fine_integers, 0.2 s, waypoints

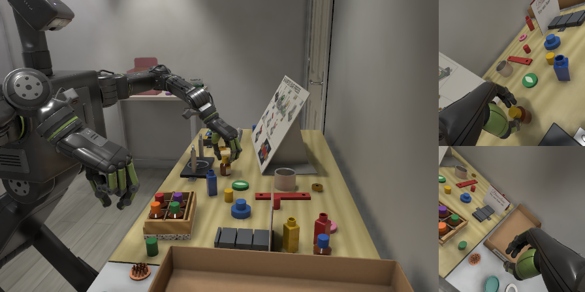R 380 -267 1024, 0 0 -100, 97 25 0, 12, tips 15 33 125, 23 60 125, 6 60 126, -10 40 66, -21 39 60. L 427 318 884, 1 2 -100, -98 22 0, 29, tips 15 -26 124, 23 -70 125, 6 -71 125, -10 -40 66, -22 -39 59. Base. Camera 711 -730 1306, -26 91 -33, 96 27 -3
37960,-26714,102389,-19213,-24786,13,1215,1505,3316,12452,2339,6021,12518,577,6041,12562,-966,4038,6607,-2141,3914,5977,42745,31778,88395,-19467,24390,206,2937,1534,-2600,12391,2338,-6986,12514,601,-7089,12454,-974,-4005,6573,-2157,-3879,5903,0,0,0

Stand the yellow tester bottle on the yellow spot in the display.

37961,-26721,102387,-19205,-24775,3,1210,1512,3264,12443,2350,6099,12542,574,6091,12599,-968,4045,6537,-2138,3950,5909,42707,31765,88169,-19470,24379,205,2556,1474,-2797,12351,2346,-6817,12478,603,-7070,12455,-977,-4006,6590,-2130,-3874,5948,-1,3,-1
